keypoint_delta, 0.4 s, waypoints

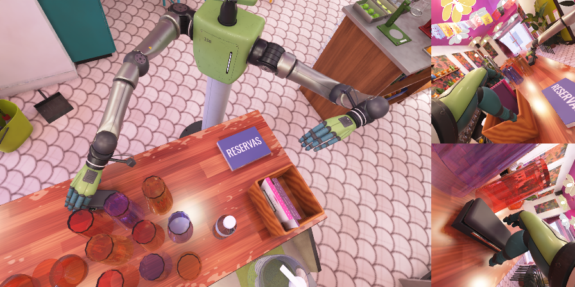R -364 889 211, -44 88 -18, -10 -25 -96, 96, tips 15 -10 124, 21 102 125, 4 103 125, -12 104 122, -28 102 104. L 387 676 364, -51 82 -26, 73 57 37, 94, tips 15 8 124, 21 -101 125, 4 -101 125, -12 -102 122, -28 -101 104. Camera 923, 10 89 44, 99 -11 0

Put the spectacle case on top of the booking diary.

R499505510512499516503512514t500500500i500501500m500500500r500500500l500501499 L500500500504503501497498498t500500500i500500500m500500501r500500500l500500500
